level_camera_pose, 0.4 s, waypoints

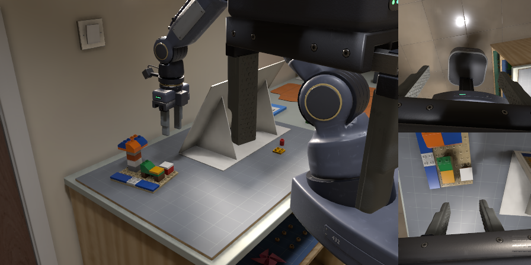R -88 405 986, -4 100 2, 54 0 84, 46. L 68 123 243, 0 100 0, -55 0 83, 110. Base. Camera 577, -1 39 92, 100 3 0
R478601497496600502554500584046 L517531311500600500445500583110 B500500500

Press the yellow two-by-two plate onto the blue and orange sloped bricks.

R518601495498600501558500581046
